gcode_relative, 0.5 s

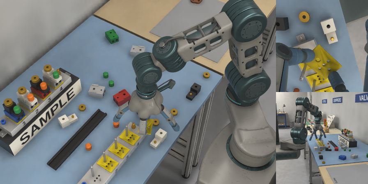R 380 137 119, 0 0 -100, -42 91 -1, 39, tips 0 -29 156, 101 0 155, 0 29 157, -98 0 155. Base. Camera -19 742 1149, 37 -52 -77, -82 -57 0

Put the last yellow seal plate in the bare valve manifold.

G91 G1 X21.0 Y113.4 Z7.4 A0.1 B0.3 C49.8 S24.4
